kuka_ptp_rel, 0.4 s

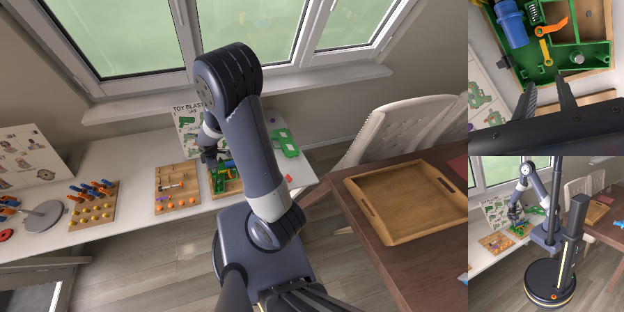R joints -26 40 109 -2 31 117, 386 153 833, 1 -2 -100, -100 0 -1, 31. Torso joints 507. Base. Head -13 58. Camera 8 139 1519, 52 -12 -85, -23 -97 0

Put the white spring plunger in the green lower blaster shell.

PTP_REL {A1 -13.59, A2 3.29, A3 -8.22, A4 0.94, A5 4.74, A6 12.23}
